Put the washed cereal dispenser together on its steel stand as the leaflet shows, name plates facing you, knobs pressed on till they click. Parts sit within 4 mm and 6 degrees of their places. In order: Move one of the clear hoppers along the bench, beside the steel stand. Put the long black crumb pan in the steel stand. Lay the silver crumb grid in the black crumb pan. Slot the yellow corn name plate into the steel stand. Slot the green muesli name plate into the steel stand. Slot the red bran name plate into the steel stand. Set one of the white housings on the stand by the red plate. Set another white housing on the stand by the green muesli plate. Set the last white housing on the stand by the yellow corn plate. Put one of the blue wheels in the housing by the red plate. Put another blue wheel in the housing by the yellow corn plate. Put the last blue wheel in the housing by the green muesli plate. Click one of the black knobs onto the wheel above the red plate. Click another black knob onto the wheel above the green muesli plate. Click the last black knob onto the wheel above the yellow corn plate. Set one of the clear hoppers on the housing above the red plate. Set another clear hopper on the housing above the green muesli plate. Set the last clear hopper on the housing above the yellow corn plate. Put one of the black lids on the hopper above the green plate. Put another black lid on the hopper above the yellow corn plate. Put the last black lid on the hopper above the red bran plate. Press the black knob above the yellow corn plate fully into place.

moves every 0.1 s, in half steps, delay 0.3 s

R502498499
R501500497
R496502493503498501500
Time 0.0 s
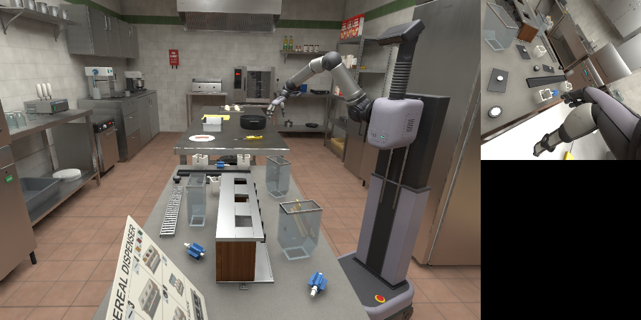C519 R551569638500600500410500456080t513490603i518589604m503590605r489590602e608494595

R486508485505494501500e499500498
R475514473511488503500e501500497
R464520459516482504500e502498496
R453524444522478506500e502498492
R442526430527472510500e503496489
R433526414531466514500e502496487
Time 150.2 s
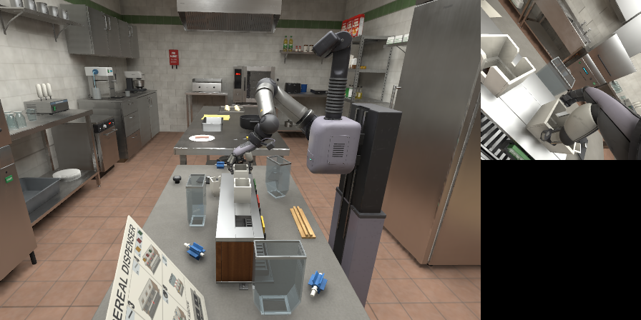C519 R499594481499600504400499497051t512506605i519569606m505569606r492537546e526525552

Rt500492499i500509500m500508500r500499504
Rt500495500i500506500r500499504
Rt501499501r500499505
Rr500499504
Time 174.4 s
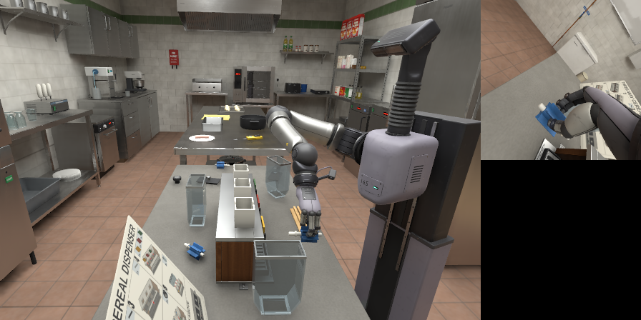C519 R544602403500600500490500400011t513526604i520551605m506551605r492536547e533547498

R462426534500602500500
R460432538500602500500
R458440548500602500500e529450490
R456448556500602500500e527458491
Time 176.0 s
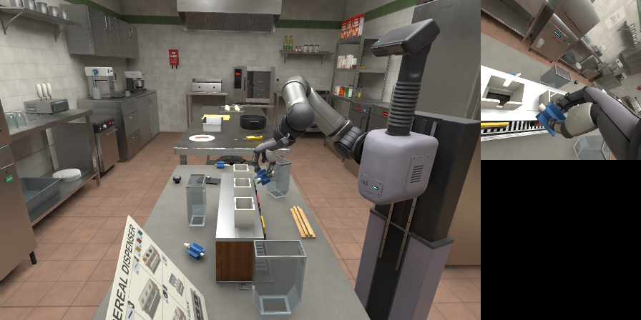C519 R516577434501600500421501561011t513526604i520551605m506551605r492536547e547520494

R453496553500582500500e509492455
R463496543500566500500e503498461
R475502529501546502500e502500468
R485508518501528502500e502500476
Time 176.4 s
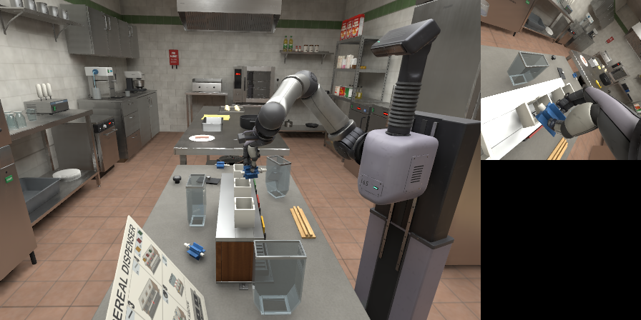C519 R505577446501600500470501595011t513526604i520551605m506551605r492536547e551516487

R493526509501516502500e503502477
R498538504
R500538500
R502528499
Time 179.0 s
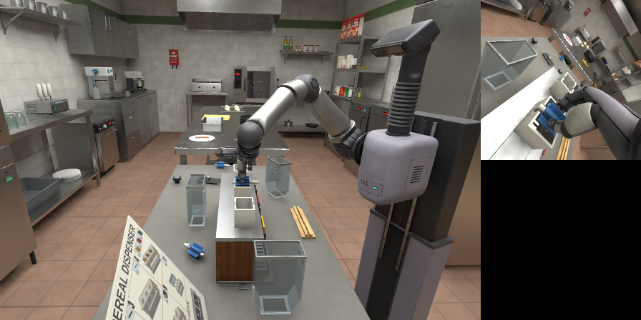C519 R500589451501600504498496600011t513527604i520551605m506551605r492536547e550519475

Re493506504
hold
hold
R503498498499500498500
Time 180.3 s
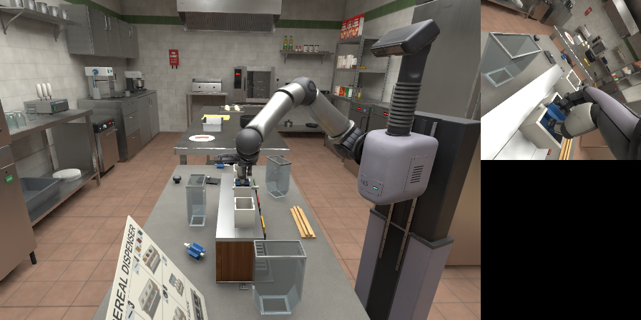C519 R500593451502600504498496600012t513526604i520551605m505551605r492536547e548521475

Rt500494500i500506500r500499504
Rm500505500r500499505
Rt500499500i500502500r500499505
Rr500499504
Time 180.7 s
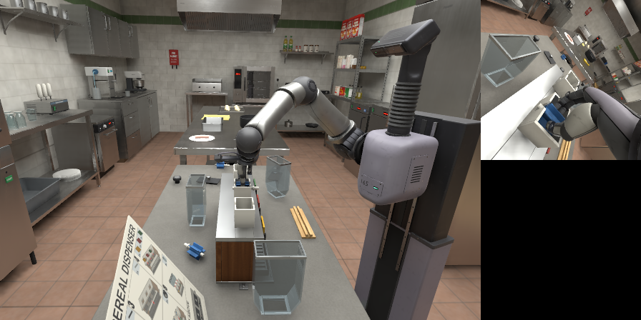C519 R500592450502600504498496600024t513520604i520557605m506557605r492535548e548520475

Rt500499501i500501500m500501500
hold
Rr500500501
hold
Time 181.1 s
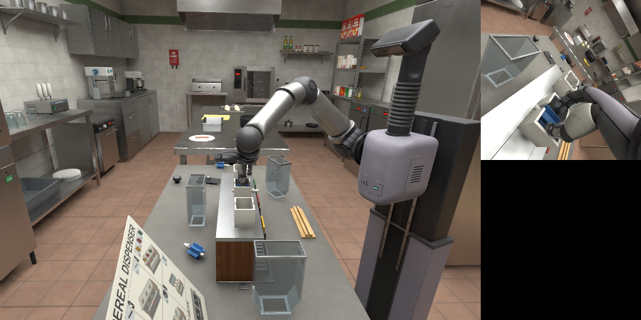C519 R501592450502600504498496600029t513519604i520560605m506561605r492534555e548520475

R502492499
R502478499t500498500
R502464499t500499500
R502456499
R502462499
R502476499
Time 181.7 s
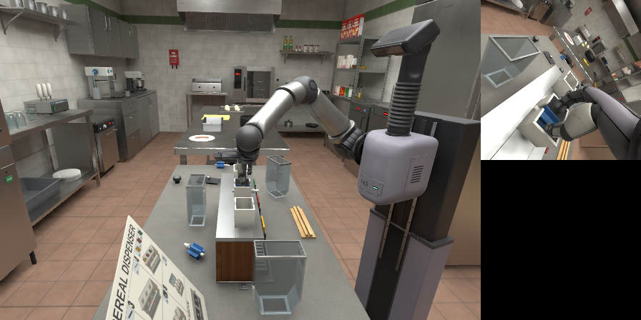C519 R500590450502600504498496600031t513518605i520561605m506561605r492534556e549520475

hold
hold
hold
hold
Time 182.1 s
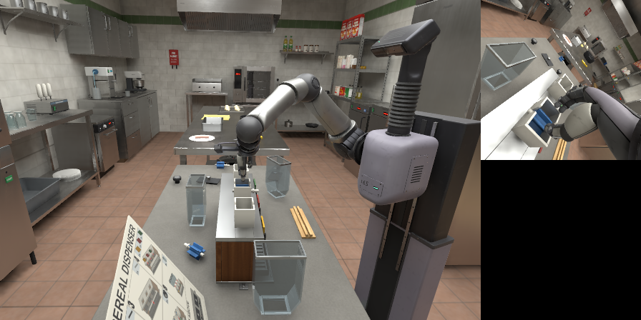C519 R500585450502600504498496600031t513517605i520561605m506561605r492534556e550518476

B503502500
B512507501
B525515501
B537522502
B546528502
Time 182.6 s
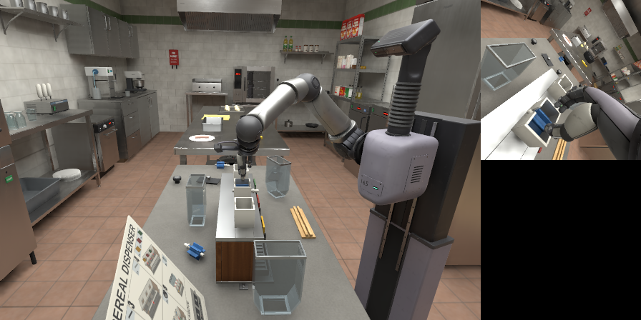C519 R500585450502600504498496600031t513517605i520561605m506561605r492534556e550518475

B552531502
B553532502
B550530502
B543526502
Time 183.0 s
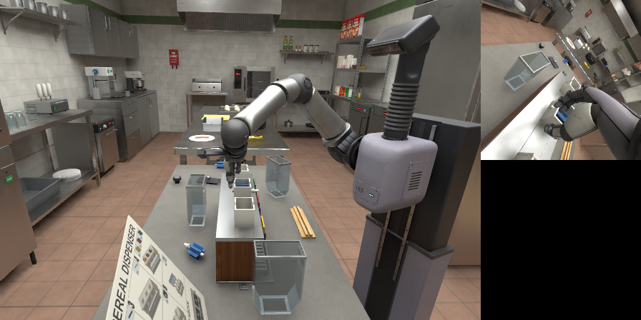C519 R489585434502600504497496600031t513517605i520561605m506561605r492534556e541518462

B533520502
B521512501
hold
hold
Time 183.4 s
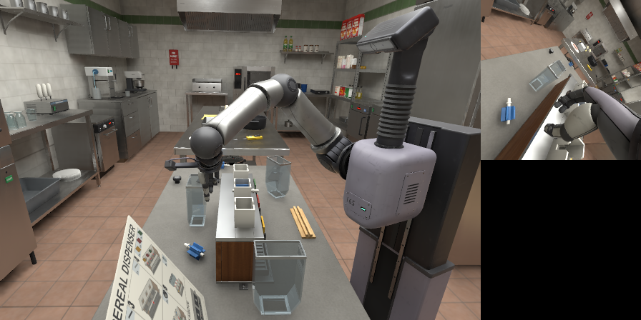C519 R475585414502600504496496600031t513517605i520561605m506561605r492534556e526518443

hold
hold
hold
hold
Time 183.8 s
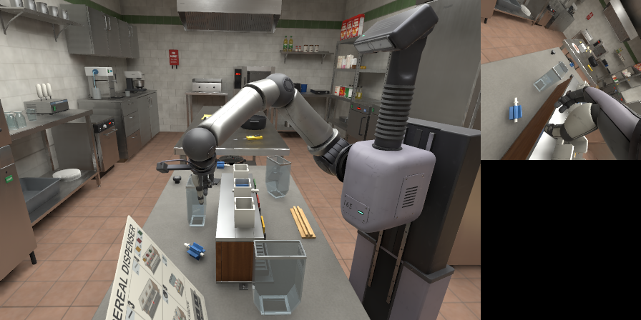C519 R473585412502600504496496600031t513517605i520561605m506561605r492534556e523517438

hold
hold
R499518505500512500500t500497500i500504500m500504500
R494540513498524501500
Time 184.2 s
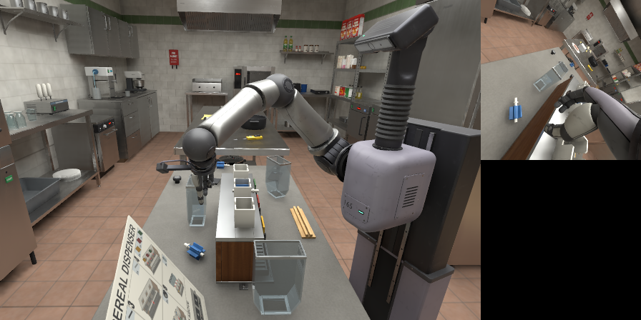C519 R473585412502600504496496600031t513517605i520561605m506561605r492534556e523518438

R489564520498536501500
R486574524498544501500
R486580527498546501500e460550498
R486582527498548504500e460552503
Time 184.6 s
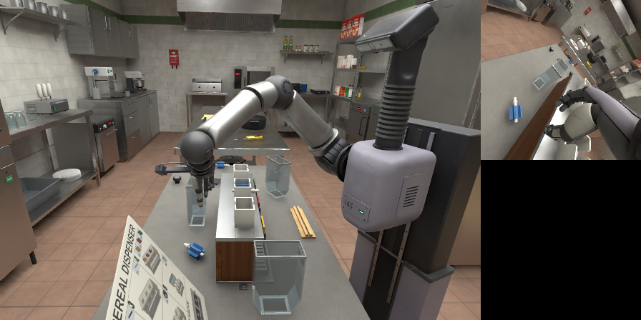C519 R472588413502600503503497600036t512515605i520564605m506564605r492534556e522519437

R486582527498548504500e462554499
R486582527498548504500e470550488
R486582527499548503500
R485580525499548503500
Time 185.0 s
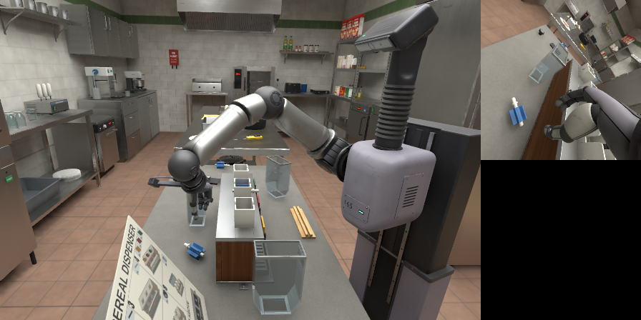C519 R470599416502600502525498597037t512515605i520565605m506565605r492534556e516526437

R488578523499542503500
R491572519499532503500e480548489
R495566512499520503500e486540485
R499558505
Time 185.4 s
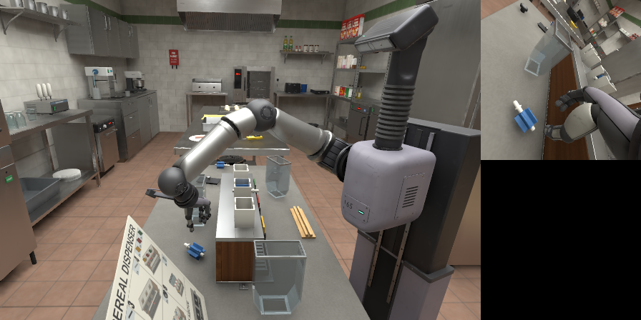C519 R467614421501600501552499585037t512515605i520565605m506565605r492534556e511534435

R502542499
R502526499
R502512499
hold
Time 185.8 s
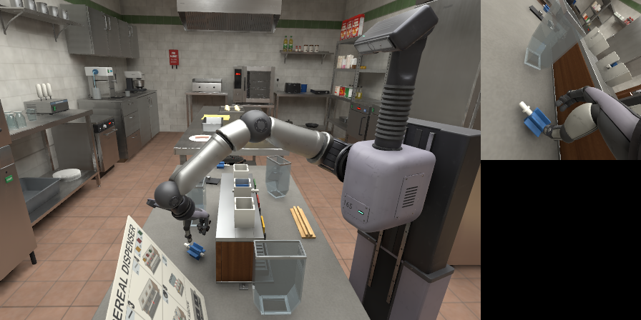C519 R466625423500600500562500579037t512515605i520565605m506565605r492534556e508542433

hold
hold
hold
R500512500500502500500
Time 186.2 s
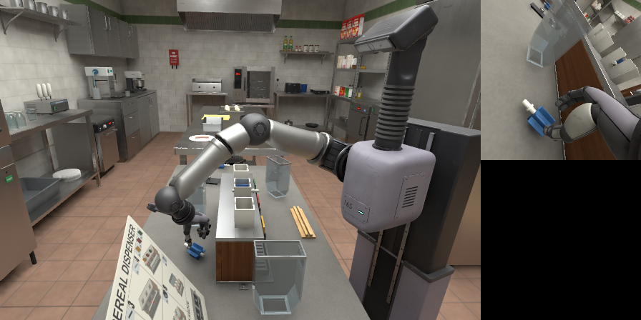C519 R466627423500600500562500579037t512515605i520565605m506565605r492534556e508544433

R498526501499504498500
R498536501
R500536500
R502528499
hold
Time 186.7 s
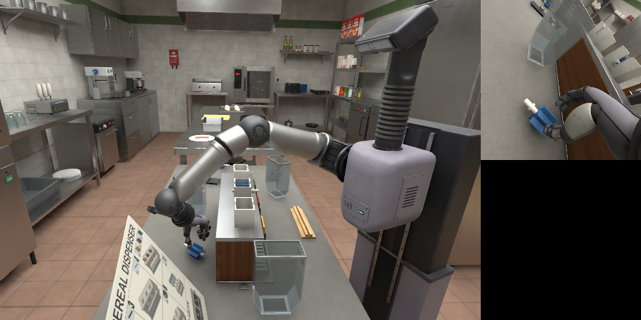C519 R466630423500600500563500578037t512515605i520565605m506565605r492534556e507545432

R502506499
R502502499
hold
hold
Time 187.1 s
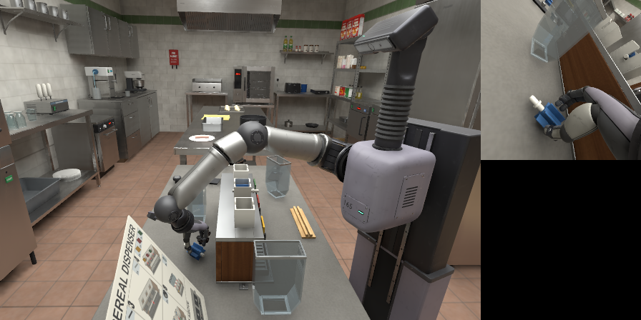C519 R465634423501600500563500577037t512515605i520565605m506565605r492534556e506549432

hold
Rt500506500i500496500m500496500
Rt500507500i500495500m500495500
Rt500507500i500495500m500495500
Rt500506500i500495500m500495500
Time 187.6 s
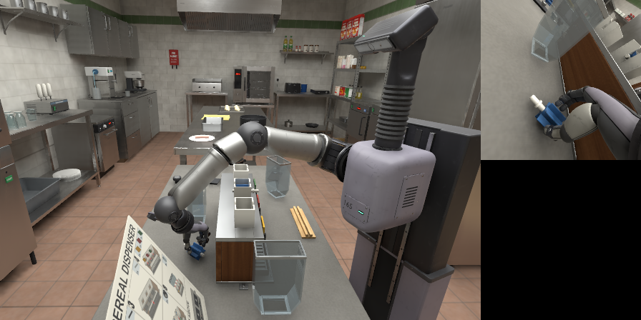C519 R465635423501600500563500578037t512515605i520564605m506565605r492534556e506549432

Rt500505500i500495500m500495500
Rt500505500i500495500m500495500
Rt500505500i500495500m500495500
Ri500495500m500495500
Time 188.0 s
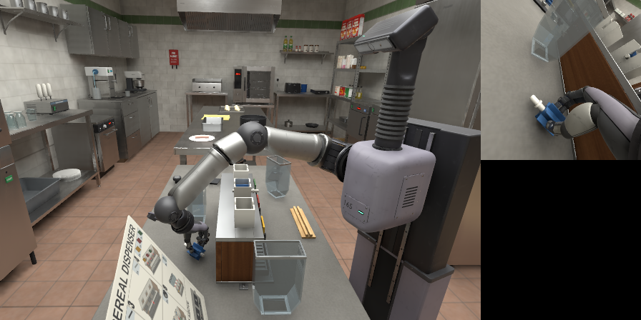C519 R465635423501600500563500578024t513522605i520559605m506559605r492534556e506549432

Rt500504499i500499500m500499500
Rt501509497i499497499m499497499r500500499
Rt501515495i499495498m499495497r500500497
Rt501514495i499493498m499493497
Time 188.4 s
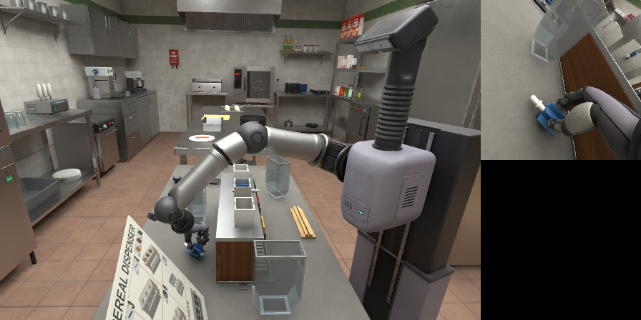C519 R465635423501600500563500578016t513525605i520554606m506554606r492534556e506549432

Rt501513496i499492498m500493497r500500497
hold
Rr500500498
Rr500500498
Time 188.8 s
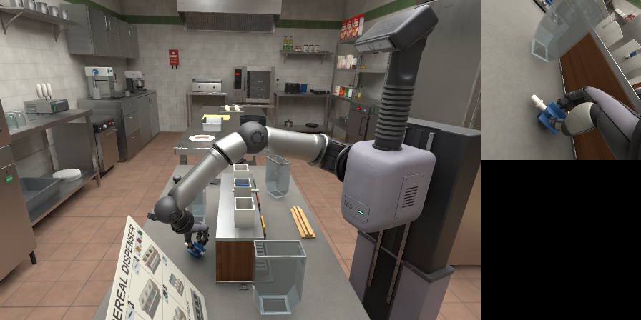C519 R465635423501600500563500578011t513529604i520554605m505553605r492534553e506549432

hold
Rr500500498
hold
R502486499
R502464499499498503500r500501499
R502442499499488503500
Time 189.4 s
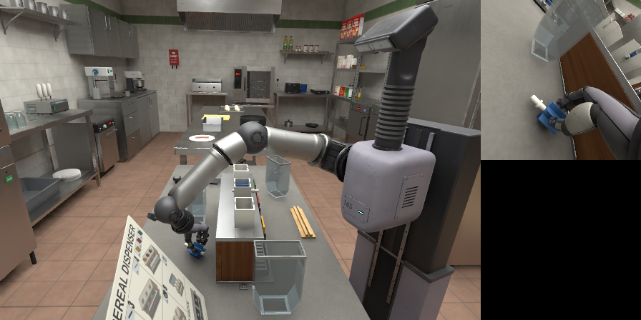C519 R465635423501600500563500578011t513529604i520553605m505553605r492534549e506549432

R502426499500470500500
R504414500500450500500e527424510
R504398500500430500500t501512496i499492497r500501499e539408514
R503382498500416500500e551394523
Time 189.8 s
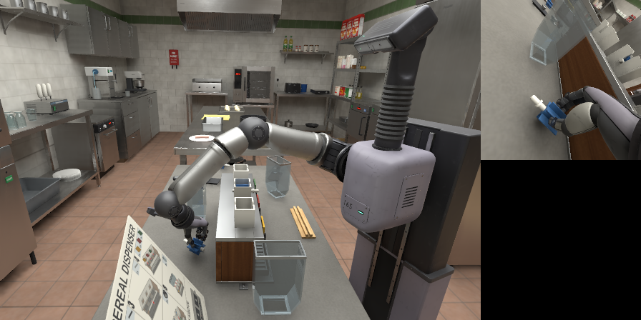C519 R465630423500600499561501579011t513529604i520553605m505553605r492535548e507546432

R503370501501406502500e562390531
R503364498501400502500
R504364495501398502500
R508366486502398499500
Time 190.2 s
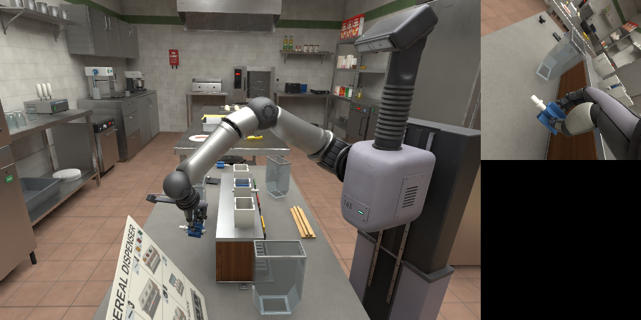C519 R465616423500600499534501594011t512529604i520553605m505553605r492535547e512533434

R516372472502400499500e577424559
R524384451502402499500e569438557
R533404430501402502500e559454549
R539428409501402502500e546466535
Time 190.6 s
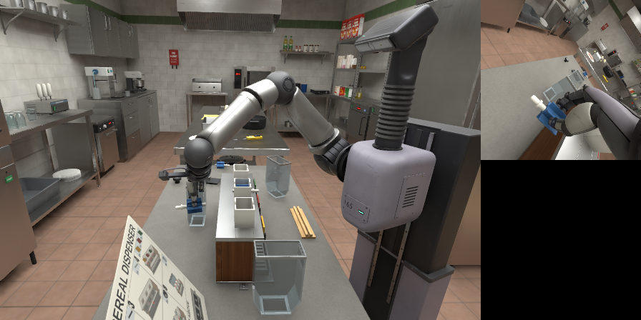C519 R466593423500600499473501596011t512529604i520553605m505553605r492536547e524516441

R545452392501402502500e535478524
R551472382500400500500e521488516
R552486376500400500500e509496511
R554494375500398500500e498502508
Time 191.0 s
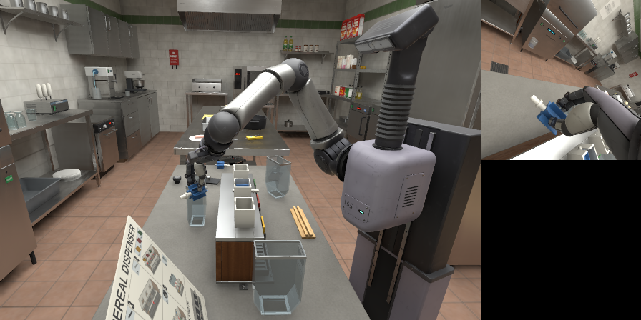C519 R469579414500600500432500574011t512529604i520553605m505553605r492536547e534508448

R555496372498398501500e487508505
R555498372497398499500
R555498372497400499500
R553498373499400498500
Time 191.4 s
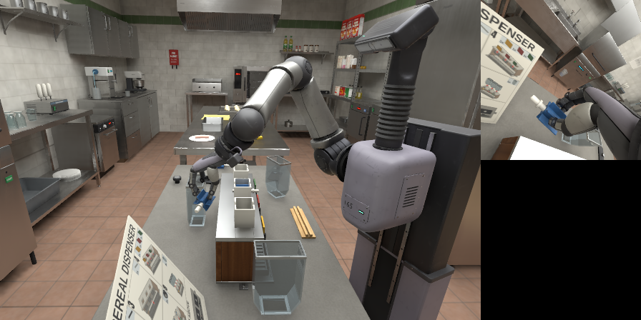C519 R478576393500600501402500521011t512529604i520553605m505553605r492536547e536506450

R553498373499400498500e450534486
R553500373497398499500e441544479
R553500373497398499500e434556471
R551500375497398499500e432566459
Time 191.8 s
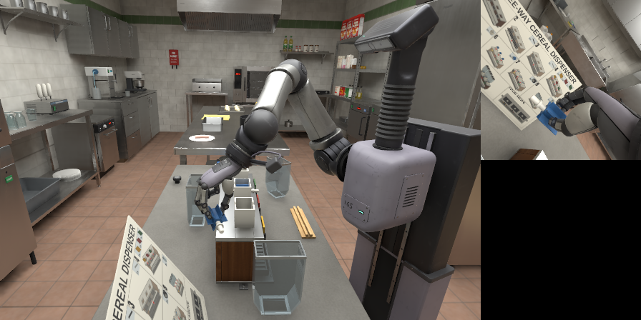C519 R487576373500600501406500466011t512529604i520553605m505553605r492536547e533508450

R553500373497398499500e433576445
R551500375497400499500e436584431
R550500380497404499500e447590418
R545500392499414498500
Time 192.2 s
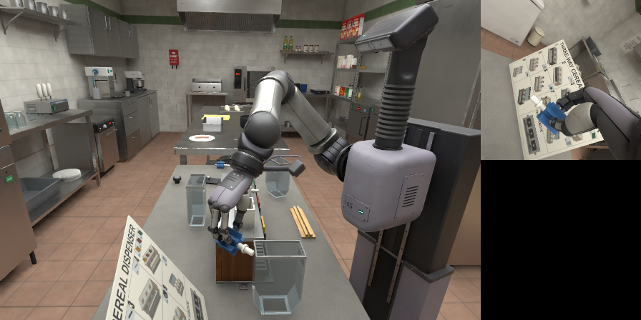C519 R495575353500600501438501422011t512529604i520553605m505553605r492536547e524516445

R539500409499426498500
R530500433499446498500
R519500461497466499500
hold
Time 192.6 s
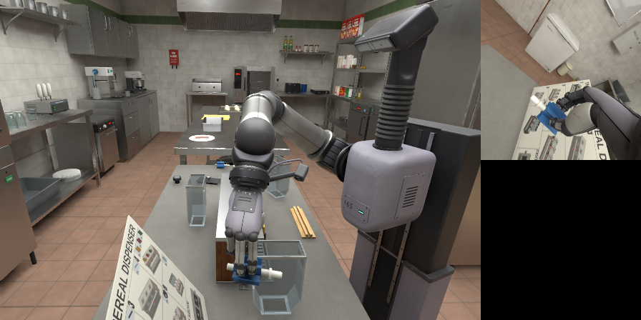C519 R502575335500600501484501401011t512529604i520553605m505553605r492536547e515529433

hold
hold
hold
hold
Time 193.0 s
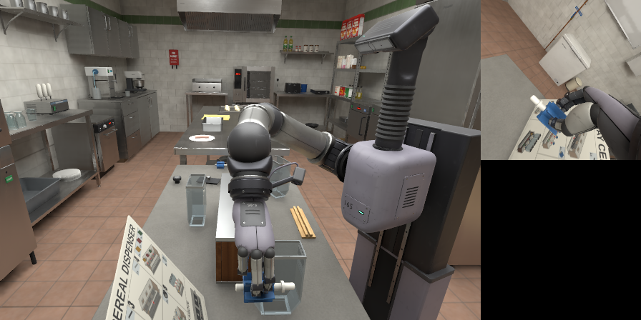C519 R505576328500600500503500400011t512529604i520553605m505553605r492536547e514535425

B498495500
B494486500
B490474500
Rt502512496m500493497r500501500 B486464500
B483456500
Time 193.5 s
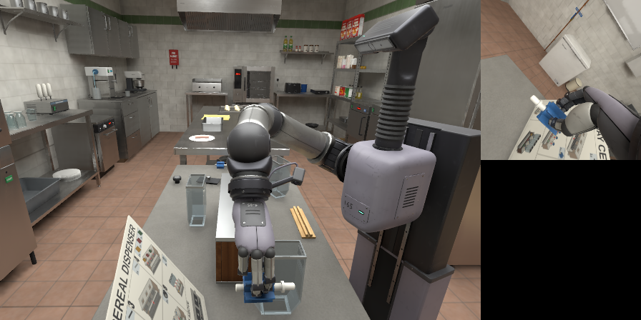C519 R505576328500600500504500400011t512529604i520553605m505553605r492536547e514536425

B480448500
B478442500
B476437500
B475435500
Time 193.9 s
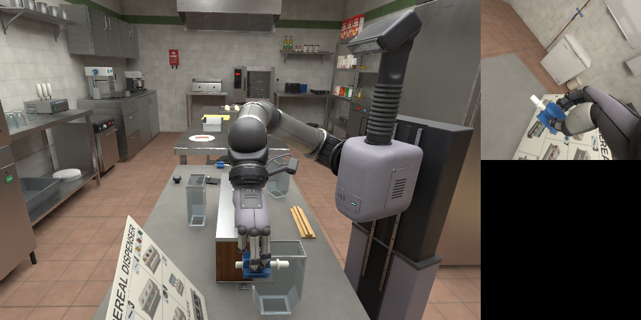C519 R505576340500600500504500400011t513529604i520553605m506553605r492536547e513536440

B474434500
B475435500
B476437500
B478442500
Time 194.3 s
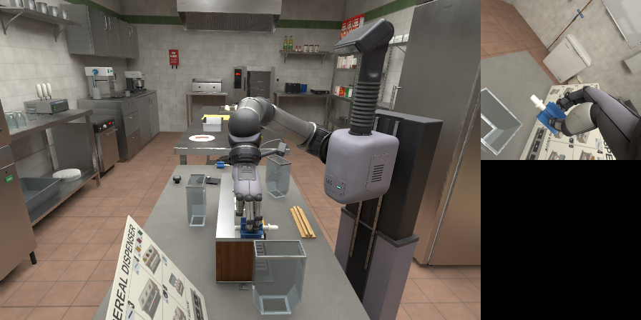C519 R504576370500600500504500400011t513529604i520553605m506553605r492536547e512536467

B480448500
B483456500
B486464500
B490474500
